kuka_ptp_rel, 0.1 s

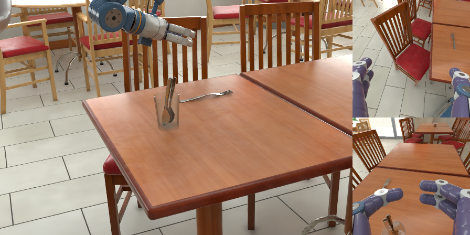R joints 127 24 142 -164 -88 -99, 490 -374 1014, 78 -48 -39, -52 -85 1, 24, tips 0 -21 129, 12 20 131, -12 20 131. L joints 150 28 110 69 -18 -34, 637 234 1113, 61 -45 -65, -61 -79 -1, 126, tips 0 75 145, 12 -74 147, -12 -74 147. Torso joints 798. Camera -619 -856 1289, 84 39 -38, 41 -91 -5

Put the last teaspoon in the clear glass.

END
